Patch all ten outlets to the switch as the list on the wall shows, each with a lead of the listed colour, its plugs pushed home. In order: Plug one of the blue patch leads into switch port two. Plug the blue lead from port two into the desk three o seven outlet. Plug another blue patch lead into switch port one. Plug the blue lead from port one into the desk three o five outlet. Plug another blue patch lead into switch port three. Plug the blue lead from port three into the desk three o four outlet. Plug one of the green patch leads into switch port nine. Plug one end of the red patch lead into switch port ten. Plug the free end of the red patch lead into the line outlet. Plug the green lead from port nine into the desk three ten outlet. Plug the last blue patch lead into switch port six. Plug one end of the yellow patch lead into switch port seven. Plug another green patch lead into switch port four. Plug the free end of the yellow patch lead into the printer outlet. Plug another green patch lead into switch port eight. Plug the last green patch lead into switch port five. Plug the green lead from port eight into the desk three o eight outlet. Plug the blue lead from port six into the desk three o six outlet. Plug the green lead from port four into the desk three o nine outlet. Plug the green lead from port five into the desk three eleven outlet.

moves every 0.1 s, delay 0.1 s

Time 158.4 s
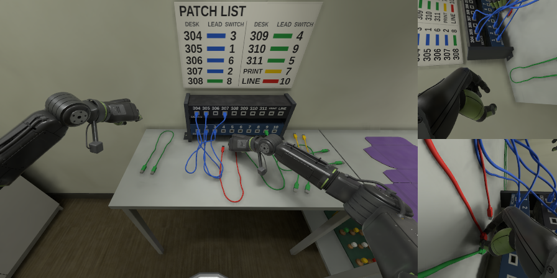C542 R531635385507570571400500509003t515534625i516560626m506544574r490540566l479539559e596592291 L421587369466571562413500452015t515474624i515432625m507457574r490460566l478461559e378574269 E500542

Rt502517493i503482492m500500497r500500497
Rt501512495i502488495l501500497
Rt501507498i501493498m500500497r500500497
Rm500500497r500500497l501501498
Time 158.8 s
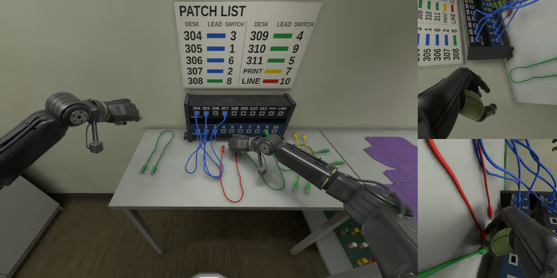C542 R531635385507570571400500509001t515535624i516559625m506544571r490540563l479539556e596592291 L421587369466571562413500452015t515474624i515432625m507457574r490460566l478461559e378574269 E500542

Rl501501498
Rm500500497r500500497l500500498
R500488497t501512496i502489496m500500497l500500498
R501467492499501501500t501516494i502485494r500501497l500500498
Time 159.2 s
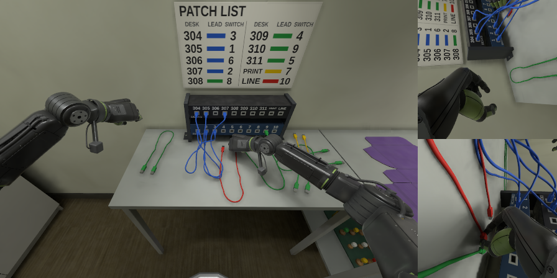C542 R531632384507571570400500509002t515535624i516559625m506544567r490540559l479540554e596592290 L421587369466571562413500452015t515474624i515432625m507457574r490460566l478461559e378574269 E500542

R501450488m500500497l500501498
R501446485t502517494i503484494r500501498
R501447485t502518494i503483493m500500497r500501498l500501499
R501448486t503522492i504479491m500501498l500501499
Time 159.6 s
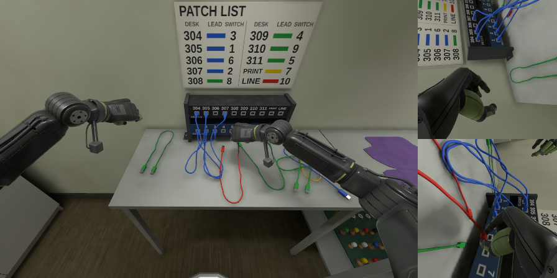C542 R531611379507571570400500510001t515535624i516559625m506544565r490541557l479541552e603584290 L421587369466571562413500452015t515474624i515432625m507457574r490460566l478461559e378574269 E500542

R503448486t503525490i504476489r500501499
R506450486500499500500t503523491i504477490m500501499r499501499l500501499e510474501
R519464489500498500500t502515495i501484494e514480494
R536488494499498500500r499501499
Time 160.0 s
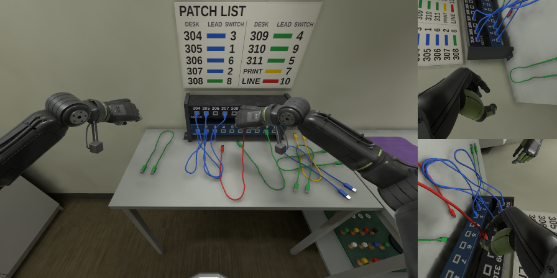C542 R535591373506571570400500509001t515536624i516559625m506545563r490542556l478542551e608574289 L421587369466571562413500452015t515474624i515432625m507457574r490460566l478461559e378574269 E500542

R547509498499497500500t503519493i504481492
R550519501499497500500t503518494i503482493
R549523502499497500500t502516495i501484494r500501500
R548524503499497500500
